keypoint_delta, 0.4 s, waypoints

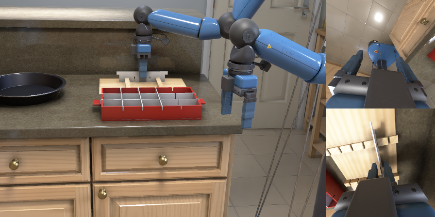R -63 466 1625, 0 100 0, -13 0 99, 20. L 209 421 1084, 0 100 0, -37 0 93, 94. Base. Camera 507, 1 35 94, 100 -3 0

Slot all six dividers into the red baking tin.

R499502500497500519502500479 L500500500 B500500500
